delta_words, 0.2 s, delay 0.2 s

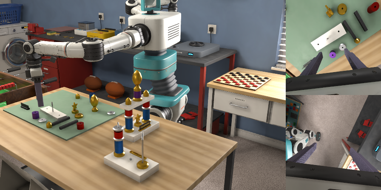R 204 413 2270, 0 100 0, 44 0 90, 128. L -494 550 1394, 1 100 0, 37 0 -93, 84. Base. Camera 1506, 0 35 94, 100 1 0

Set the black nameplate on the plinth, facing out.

R right 0 L left 72 down 11 away 68 ccw 17 B500500500
